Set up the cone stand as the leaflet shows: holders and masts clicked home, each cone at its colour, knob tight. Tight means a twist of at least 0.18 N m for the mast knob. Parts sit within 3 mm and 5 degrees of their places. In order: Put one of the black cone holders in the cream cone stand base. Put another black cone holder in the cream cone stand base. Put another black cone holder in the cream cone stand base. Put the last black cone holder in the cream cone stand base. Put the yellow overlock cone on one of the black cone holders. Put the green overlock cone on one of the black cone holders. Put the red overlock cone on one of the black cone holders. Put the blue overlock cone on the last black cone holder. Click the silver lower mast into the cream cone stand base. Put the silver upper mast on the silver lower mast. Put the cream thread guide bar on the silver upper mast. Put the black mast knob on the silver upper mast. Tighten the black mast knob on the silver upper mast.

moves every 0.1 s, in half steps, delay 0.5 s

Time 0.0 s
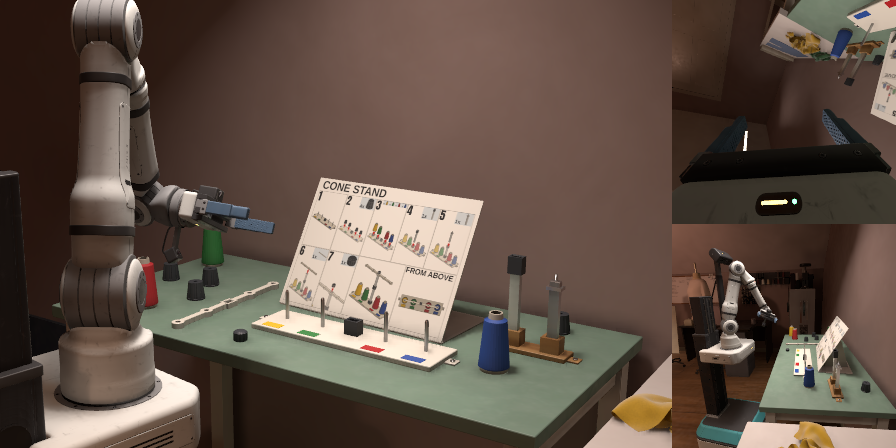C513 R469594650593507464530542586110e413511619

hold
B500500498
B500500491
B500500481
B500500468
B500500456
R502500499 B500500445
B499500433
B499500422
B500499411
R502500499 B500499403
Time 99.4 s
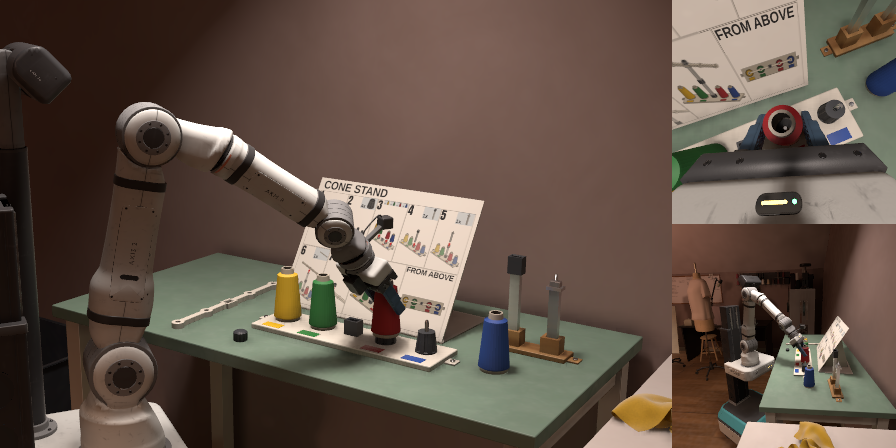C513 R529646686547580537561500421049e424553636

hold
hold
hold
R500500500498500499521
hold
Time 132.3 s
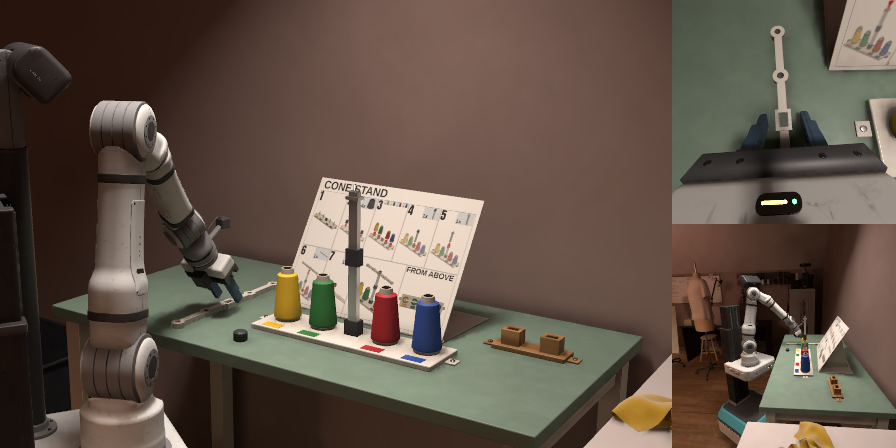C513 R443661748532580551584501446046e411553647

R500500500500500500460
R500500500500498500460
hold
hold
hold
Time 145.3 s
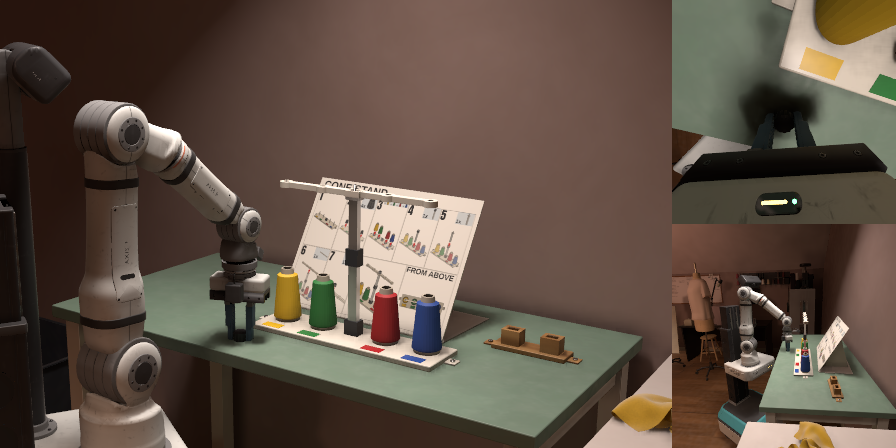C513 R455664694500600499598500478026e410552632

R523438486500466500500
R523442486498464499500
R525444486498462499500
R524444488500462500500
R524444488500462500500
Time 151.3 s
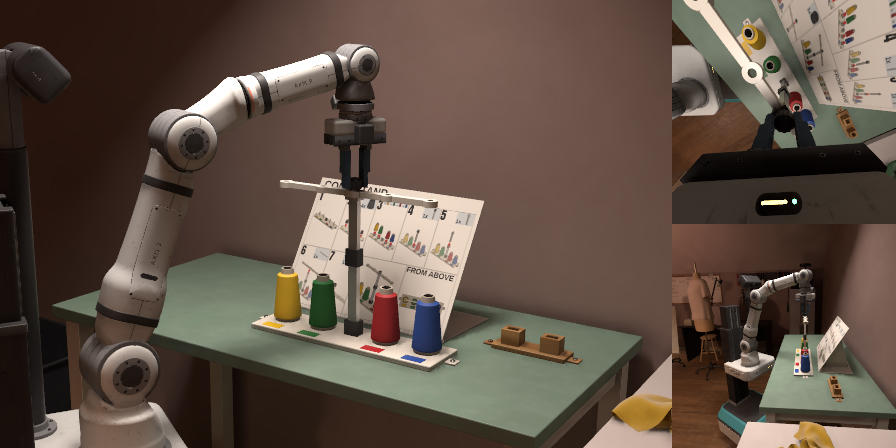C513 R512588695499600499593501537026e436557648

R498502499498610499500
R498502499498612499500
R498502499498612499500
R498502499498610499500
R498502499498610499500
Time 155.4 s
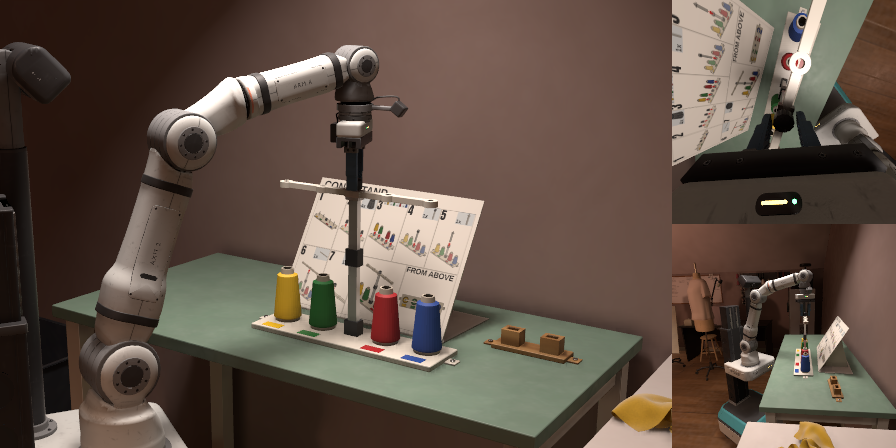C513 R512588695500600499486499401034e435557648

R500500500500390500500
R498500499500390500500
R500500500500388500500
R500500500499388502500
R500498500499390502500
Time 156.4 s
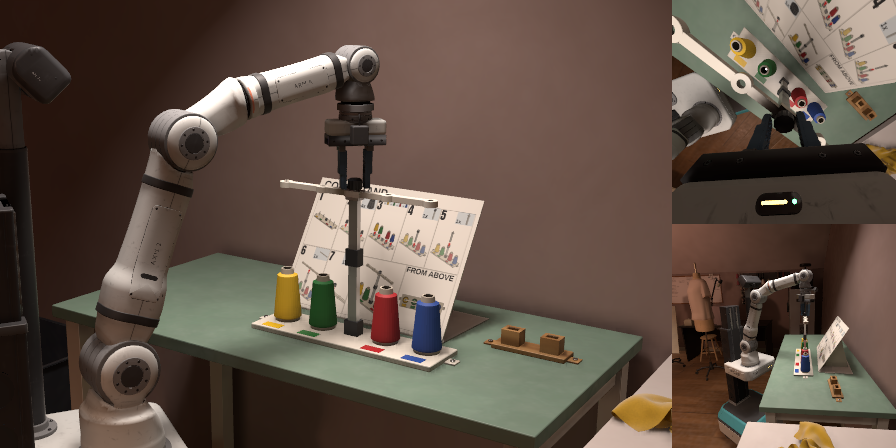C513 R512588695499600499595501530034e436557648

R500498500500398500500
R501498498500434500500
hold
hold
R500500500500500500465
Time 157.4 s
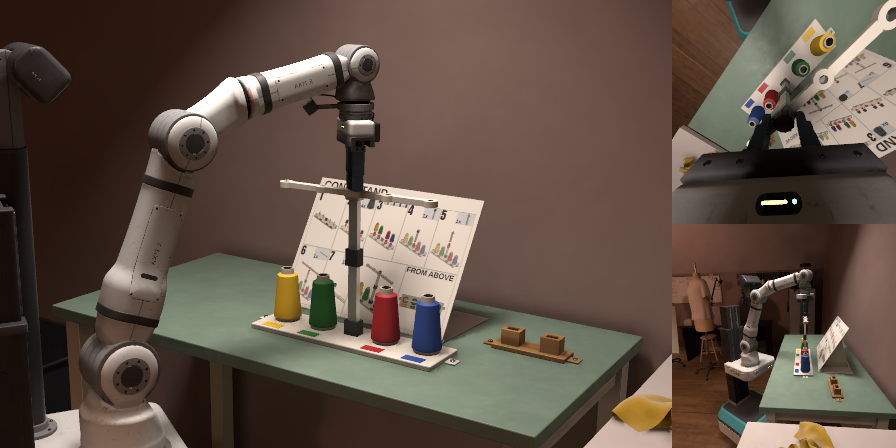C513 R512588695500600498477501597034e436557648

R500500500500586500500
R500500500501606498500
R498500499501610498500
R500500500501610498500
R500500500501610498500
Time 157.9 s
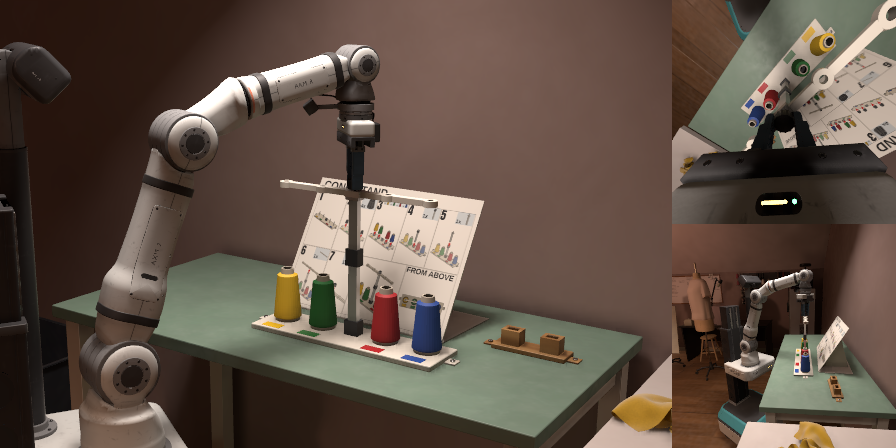C513 R512588695499600498479502598026e436557648

R500500500499610498500
R500500500499610498500
R500500500500610500500
R500500500501610498500
R500500500499610498500
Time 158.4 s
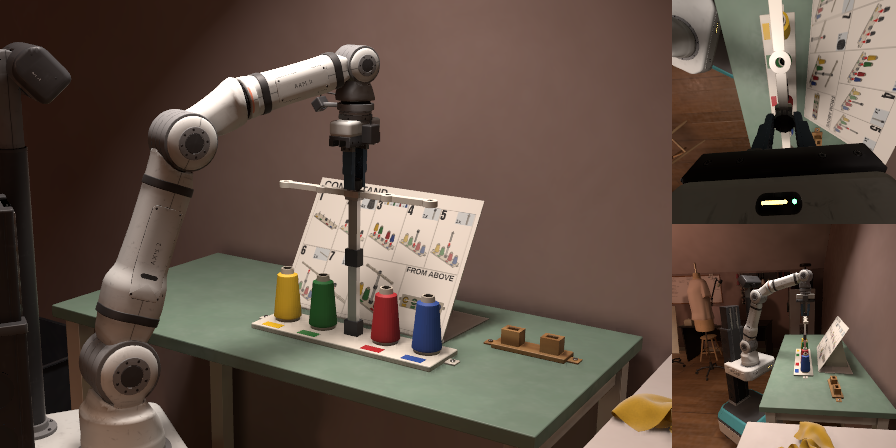C513 R512588695499600499563501577026e436557648

R500500500499612498500
R500500500501612498500
R500500500499610498500
R500500500498610499500
R500500500499610498500
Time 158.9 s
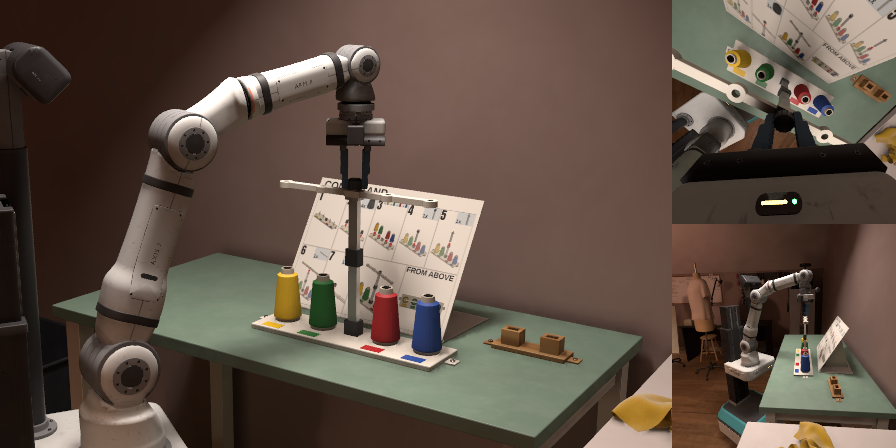C513 R512588695499600499599501488026e436557648

R499500498499610498500
R501500498498610499500
R500500500498610499500
R498500499498610499500
R498500499498612499500
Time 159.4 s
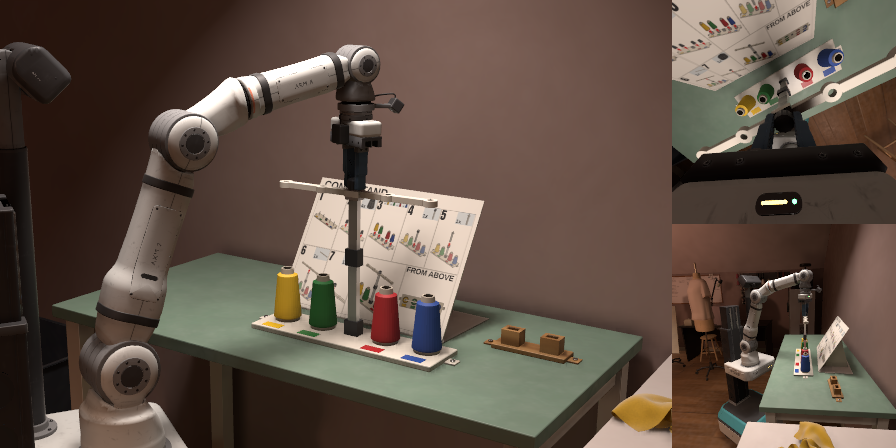C513 R512588695499600499543500410026e436557648

R500500500498612499500
R500500500498610499500
R498500499498610499500
R498500499498610499500
R498500499498610499500
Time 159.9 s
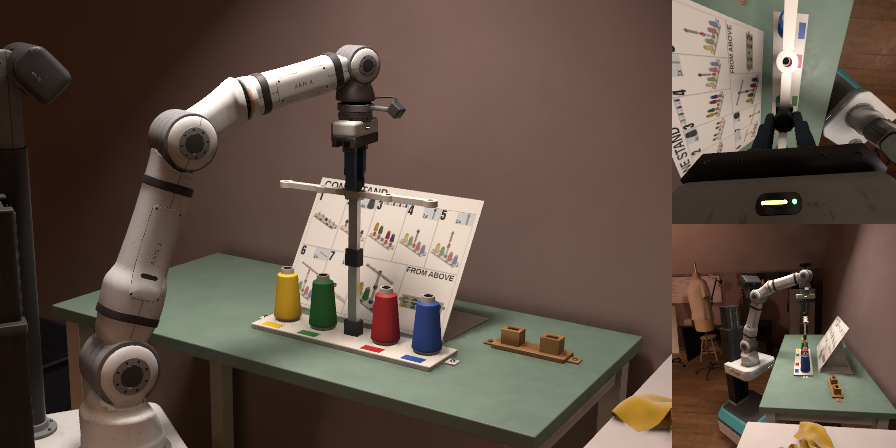C513 R512588695499600500447499415026e436557648

R500500500498610499500
R500500500500604500500
R500500500500566500500
hold
R500500500500504500500
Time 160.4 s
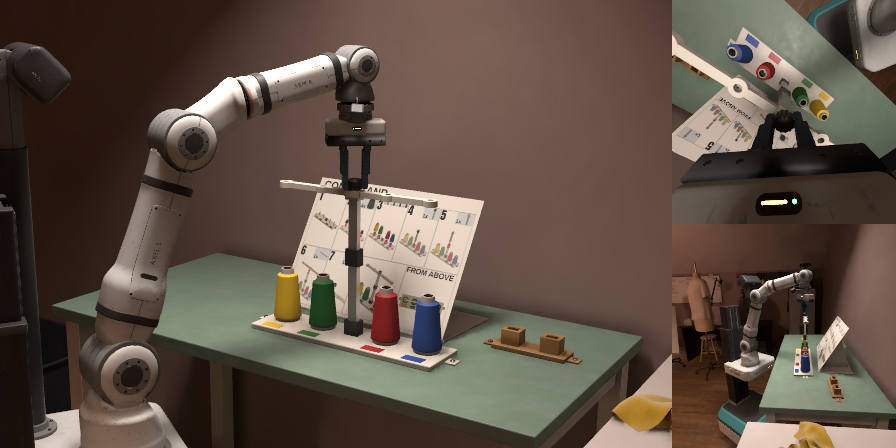C513 R512588695500600499400500500026e435557647

hold
hold
R498500499500500500510
R498500499500500500508
hold
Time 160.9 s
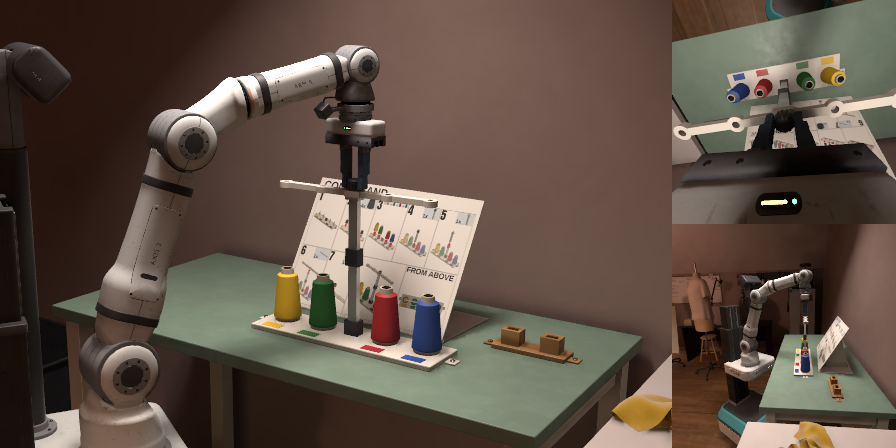C513 R512588695500600499423500564026e436557648

hold
R500500500499492502500
R500500500499456502500
R502500501500416500500
R500500500500394500500
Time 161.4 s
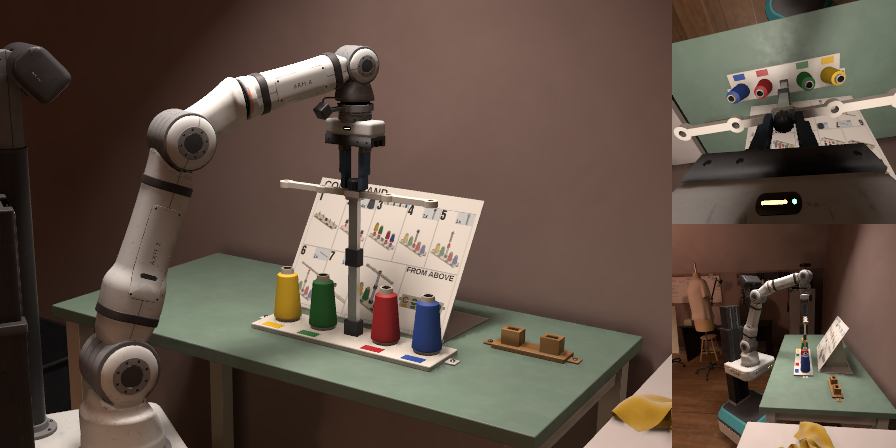C513 R511588695500600499423500564035e435557647

R500500500500390500500
R500500500500388500500
R500498500499388502500
R498498499499390502500
R500500500499390502500
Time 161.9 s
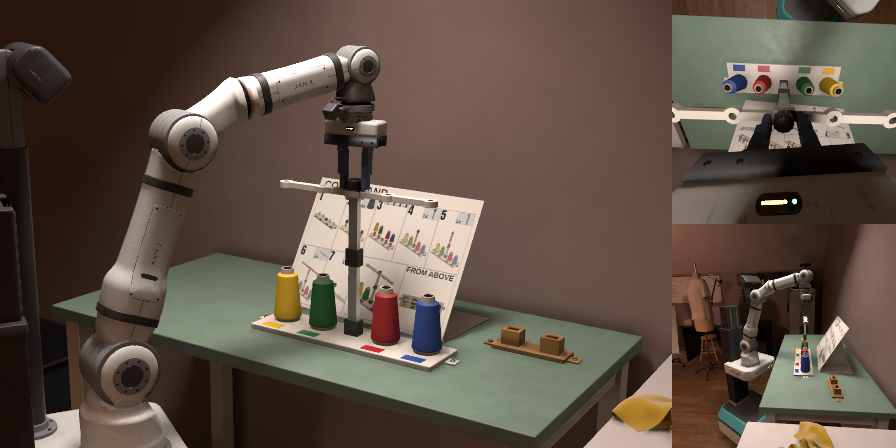C513 R512588695499600499407500538034e436557648

R501500498502390501500
R500500500502390501500
R500500500499390502500
R500500500499390502500
R500500500500390500500
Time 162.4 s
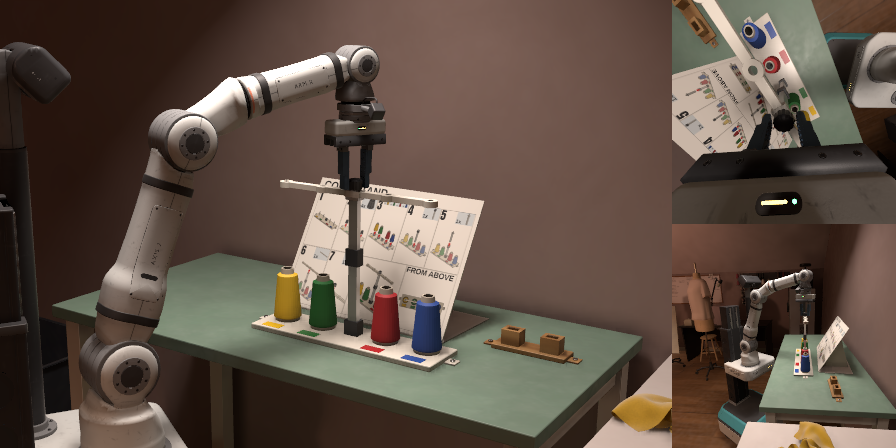C513 R512588695499600498419499442034e436557648

R500500500500390500500
R498498499500390500500
R500500500499390502500
R501500498499388502500
R500500500500388500500
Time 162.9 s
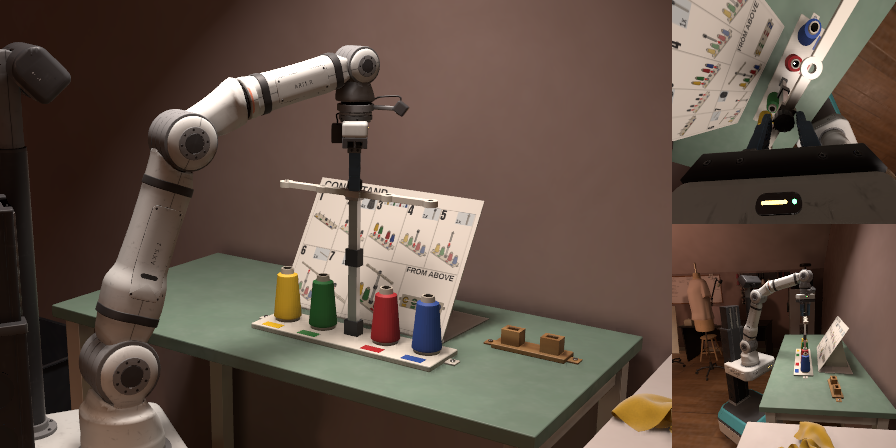C513 R512588695499600499506499400034e436557648

R500500500500390500500
R498498499500390500500
R500500500499390502500
R500500500499390502500
R500500500500390500500
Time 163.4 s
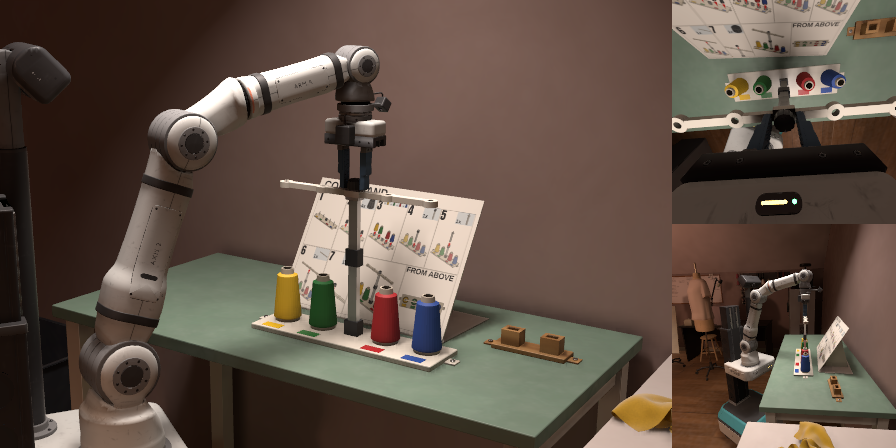C513 R512588695499600499588500452034e436557648

R500500500502390501500
R500498500499390502500
R500500500499390502500
R500500500500390500500
R500498500502396501500
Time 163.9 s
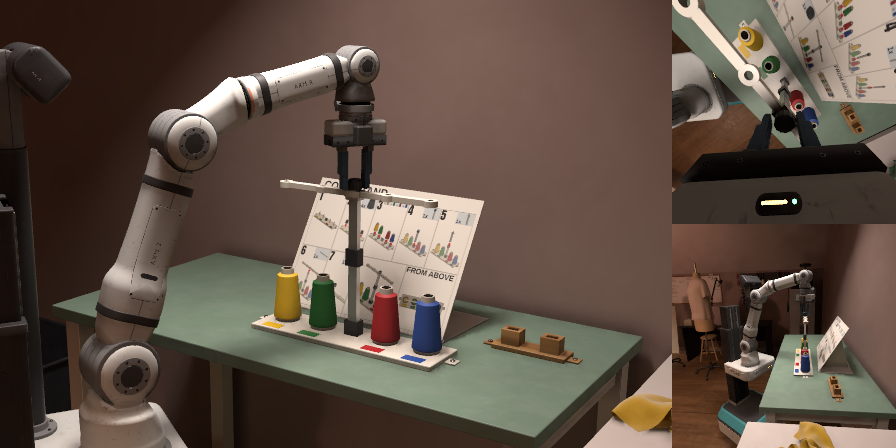C513 R512588695499600498588501548034e436557648

R500498500502434501500
R500500500500476500500
R498500499500496500500
R500500500500500500465
hold
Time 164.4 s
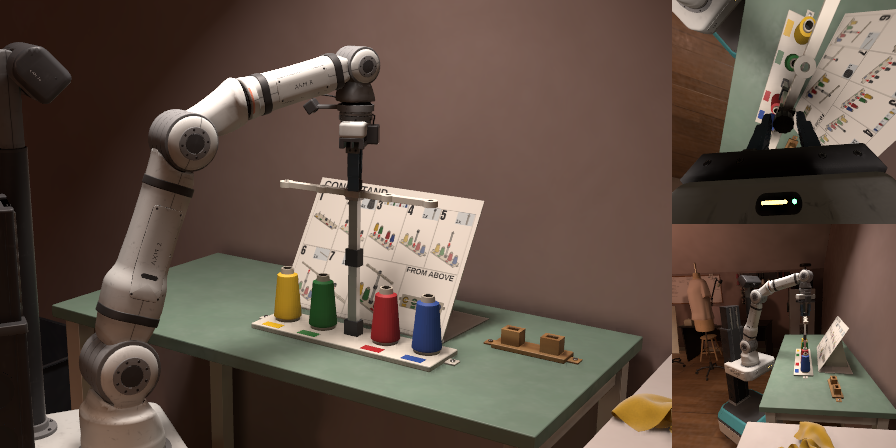C513 R512588695499600498506502600034e436557648

hold
hold
hold
hold
R498500499500508500500
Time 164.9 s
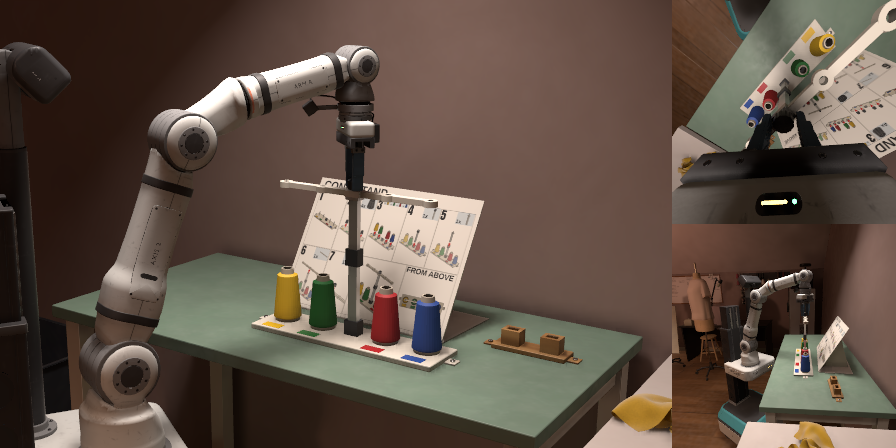C513 R512588695499600499477501597034e436557648

R498500499500544500500
R500500500500584500500
R500500500500606500500
R500500500498610499500
R500500500498610499500
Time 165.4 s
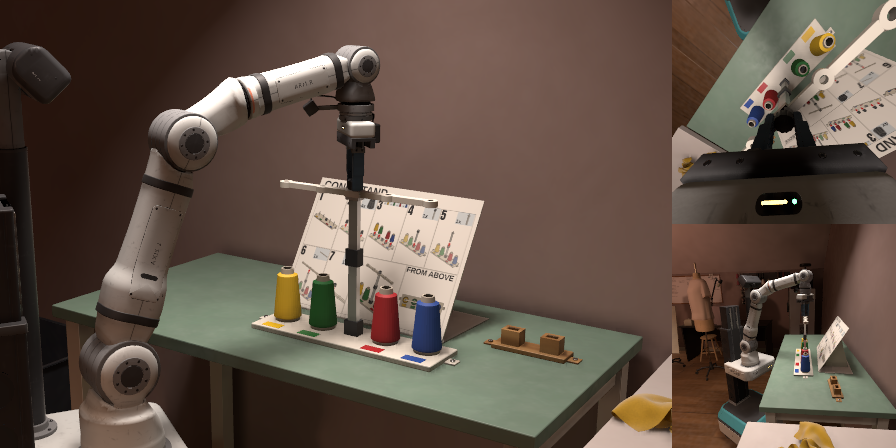C513 R512588695499600499477501597026e436557648

R500500500498610499500
R498500499499610498500
R498500499499612498500
R500500500498612499500
R500500500500610500500
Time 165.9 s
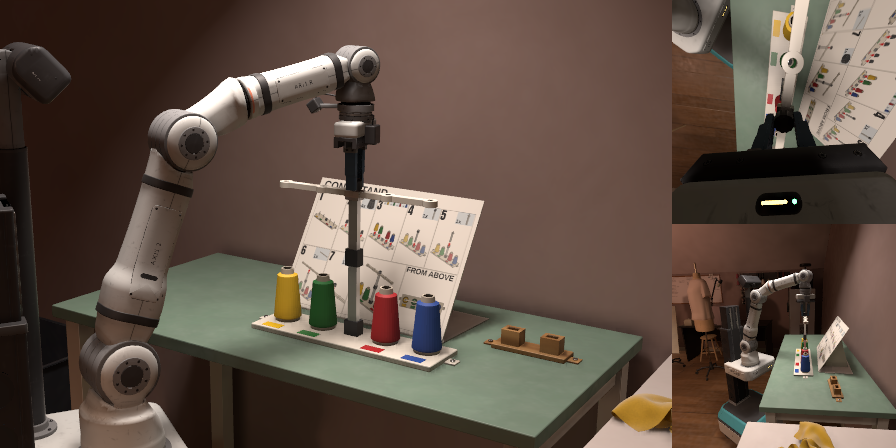C513 R512588695499600499546501589026e436557648

R500500500498610499500
R500500500498610499500
R500500500498610499500
R499500498499610498500
R498500499499610498500
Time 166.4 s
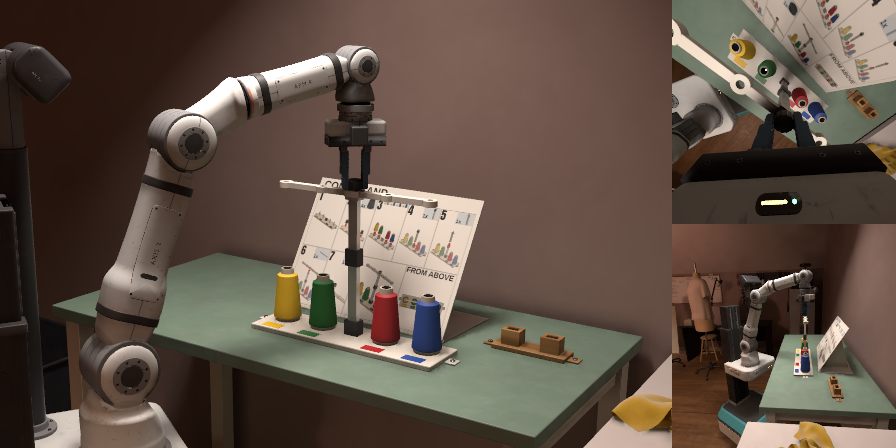C513 R512588695499600499600501508026e436557648

R500500500498610499500
R500500500498610499500
R501500498499612498500
R499500498498612499500
R500500500498610499500
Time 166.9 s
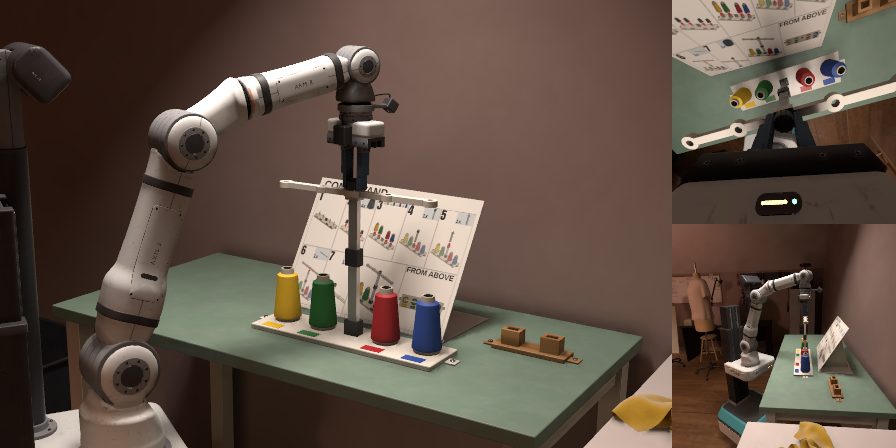C513 R512588695499600499561500420026e436557648

R500500500498610499500
R498500499498610499500
R498500499498610499500
R498500499498610499500
R500500500498610499500
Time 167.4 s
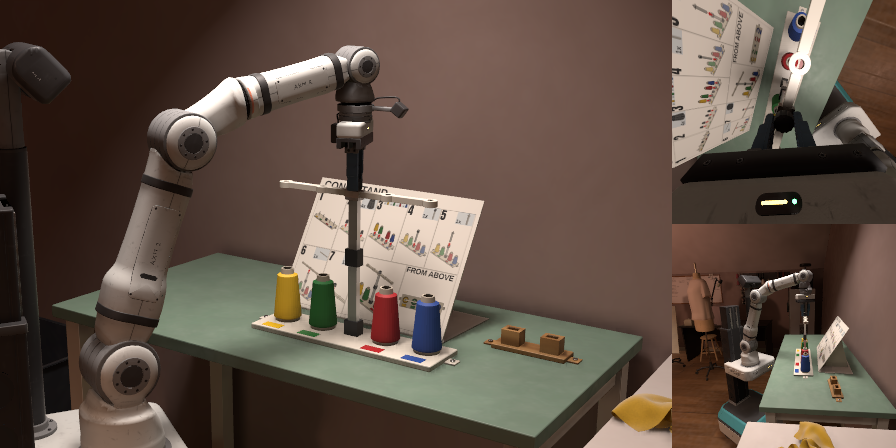C513 R512588695499600500465499406026e435557647

R500500500498610499500
R500500500500612500500
R498500499500604500500
R498500499500566500500
hold
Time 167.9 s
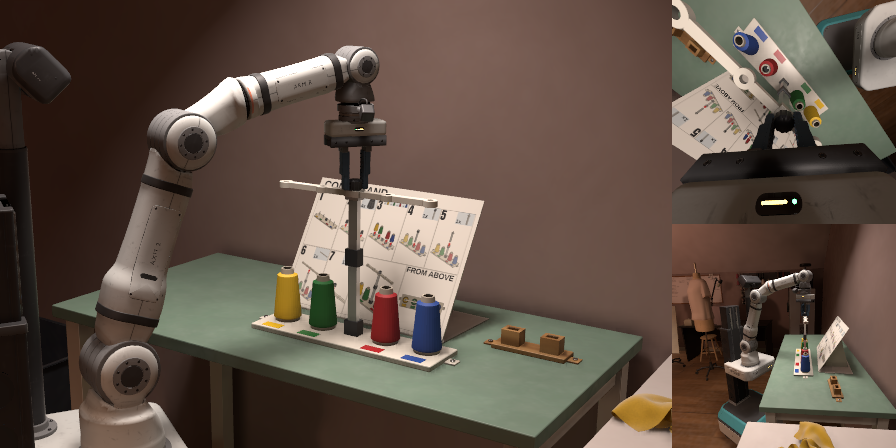C513 R512589695500600499402500479026e435557647

R500500500
hold
R500500500500500500510
R500500500500500500508
hold
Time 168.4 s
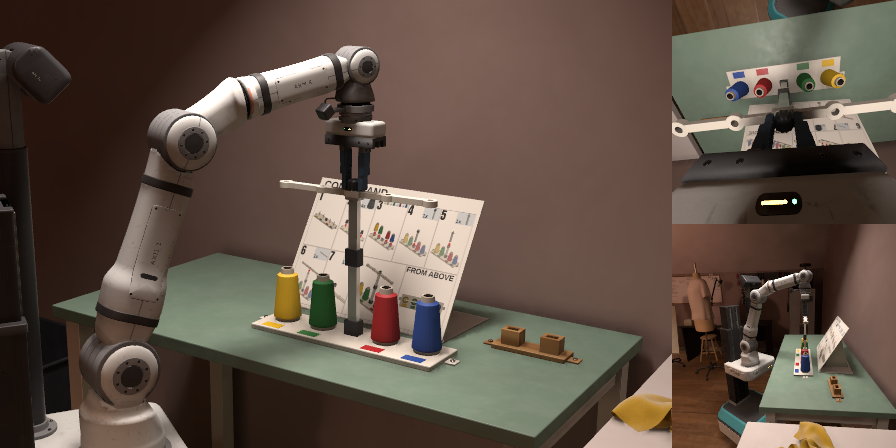C513 R512589695500600499422500562026e435557647

hold
R500500500500494500500
R500500500500456500500
R500500500500414500500
R498500499499394502500
R498500499499390502500
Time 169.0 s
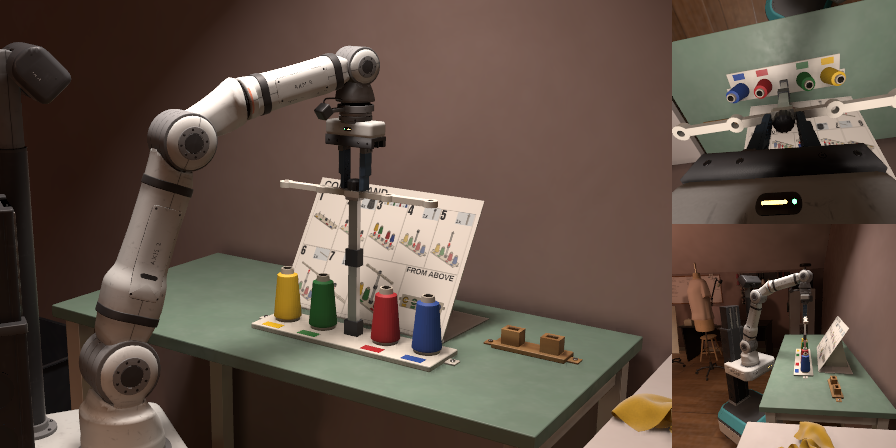C513 R512589695499600499423500564034e436557648

R500500500500390500500
R500498500500390500500
R500498500500390500500
R500500500499390502500
R501500498499390502500
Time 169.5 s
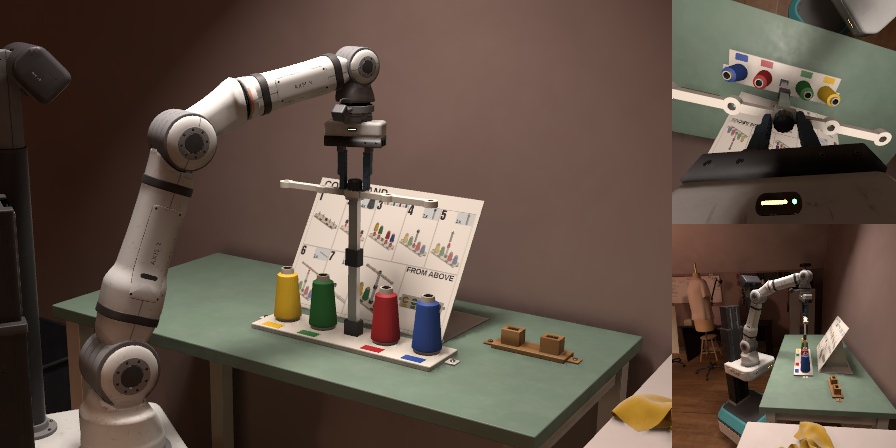C513 R512589695499600499402500518034e436557648

R500500500499390502500
R500500500502390501500
R500500500502390501500
R501498498499390502500
R500500500499390502500
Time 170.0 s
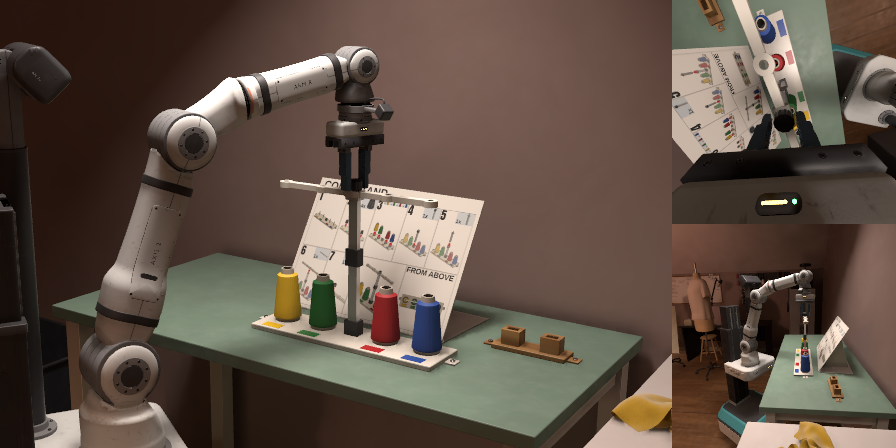C513 R512589695500600498432499427034e435557648

R500500500500390500500
R498500499500390500500
R498500499500390500500
R500500500499390502500
R500498500499390502500
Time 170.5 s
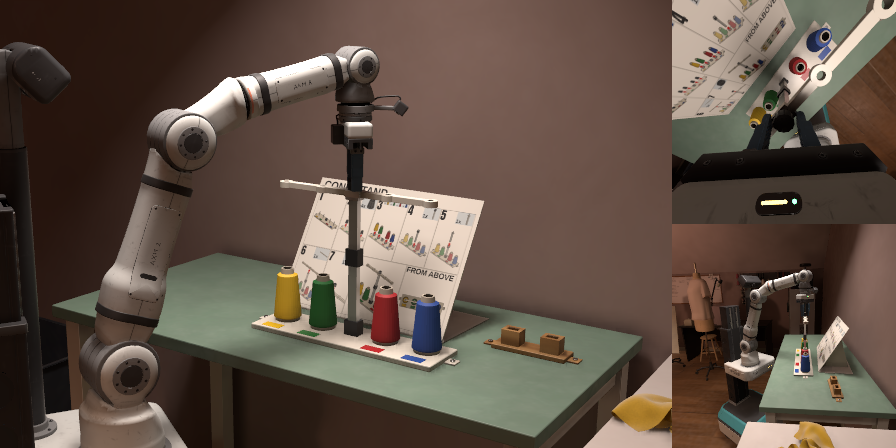C513 R512589695499600499526499403034e436557648

R500500500500390500500
R500500500500390500500
R500498500500390500500
R500500500499390502500
R500500500499390502500
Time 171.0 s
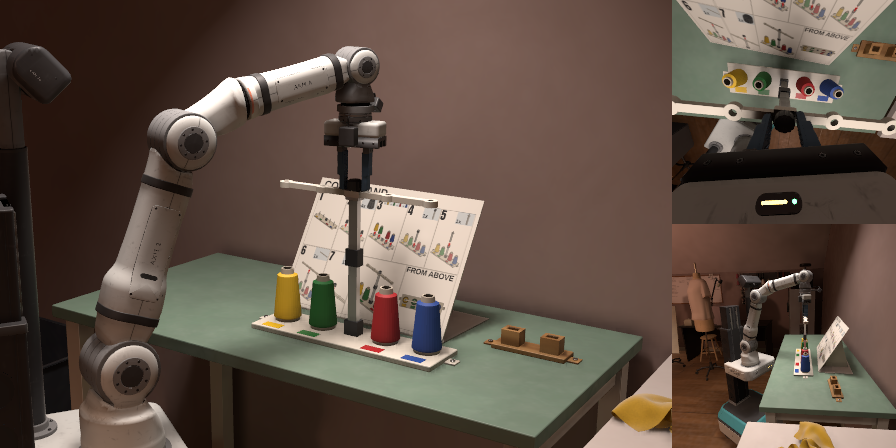C513 R512589695499600499595500470034e435557648

R500500500502388501500
R500500500502388501500
R500500500500390500500
R500500500500398500500
R500500500500434500500
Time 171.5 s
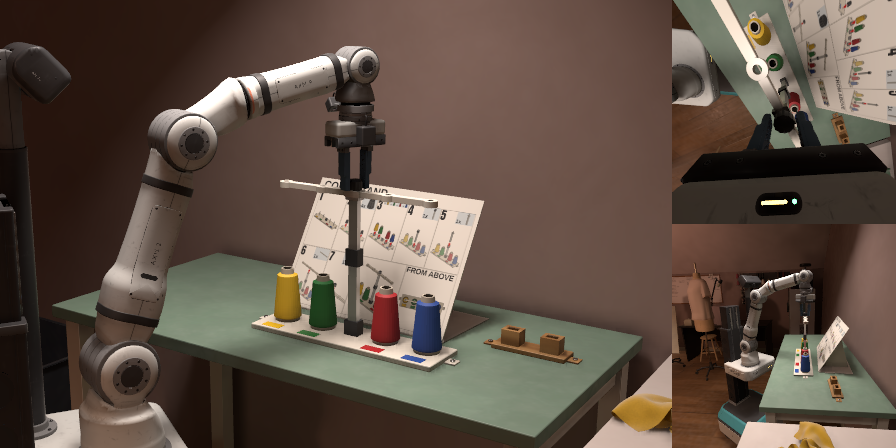C513 R512589695499600498577502564034e436557648

hold
hold
R500500500500500500465
hold
hold
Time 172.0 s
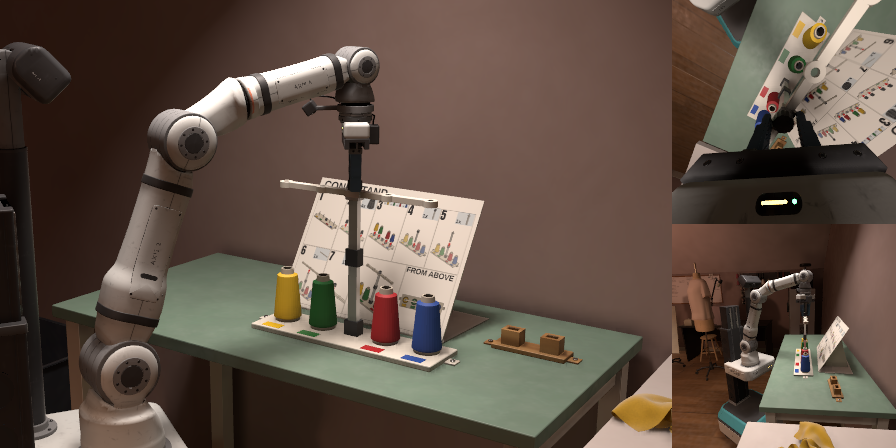C513 R512589695500600499488501599034e435557648

hold
hold
hold
R500498500500508500500
R500498500500546500500
R500498500500586500500
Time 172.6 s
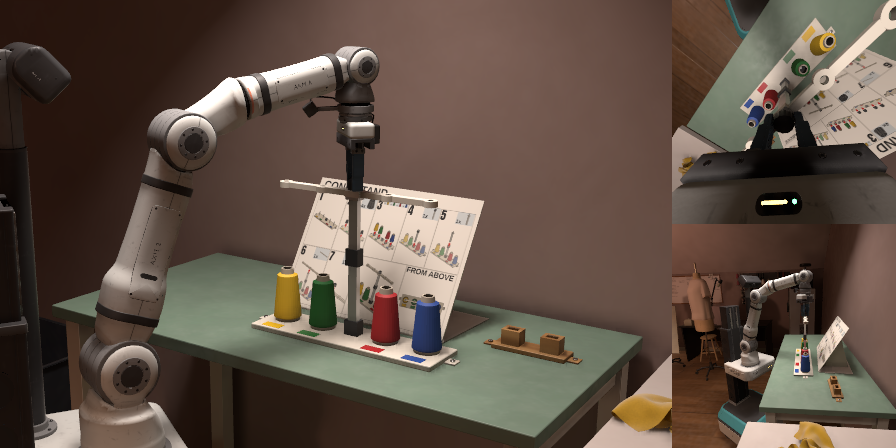C513 R512589695500600499477501597027e435557648

R498498499500606500500
R498500499500610500500
R500500500500610500500
R500500500500610500500
R500500500498610499500
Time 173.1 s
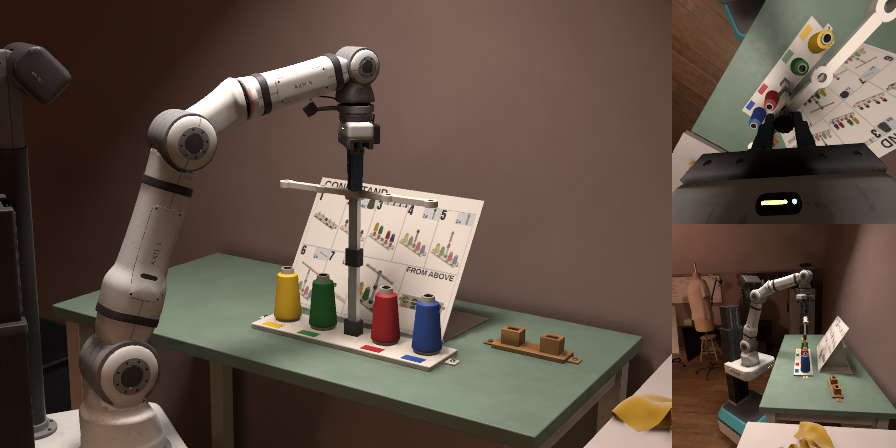C513 R512589695500600499490501600026e435557648

R500500500499610498500
R500500500499610498500
R501500498498610499500
R501500498498610499500
R500500500499610498500
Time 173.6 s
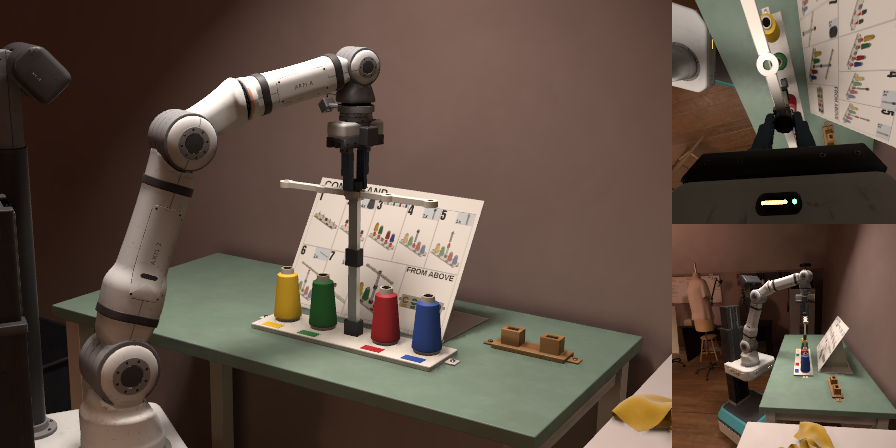C513 R512589695499600499578501563026e436557648

R498500499499612498500
R500500500498612499500
R500500500498610499500
R500500500498610499500
R499500498499610498500
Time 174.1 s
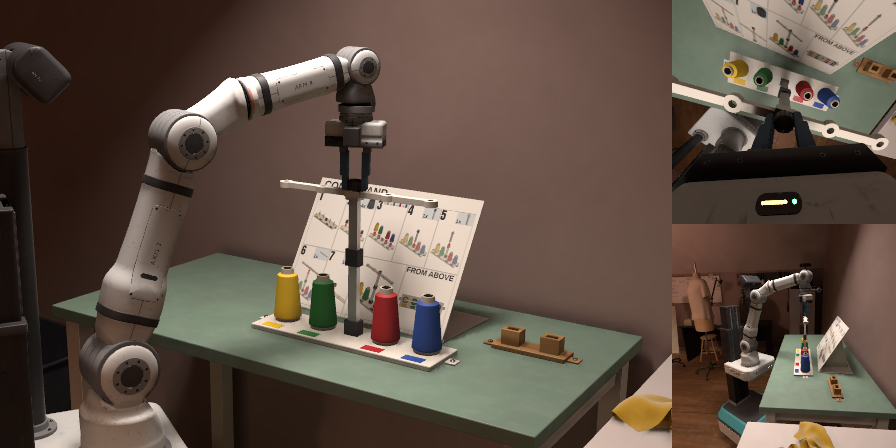C513 R512589695499600499595501469026e436557648

R499500498498610499500
R500500500498610499500
R500500500498610499500
R498500499498610499500
R498500499498612499500
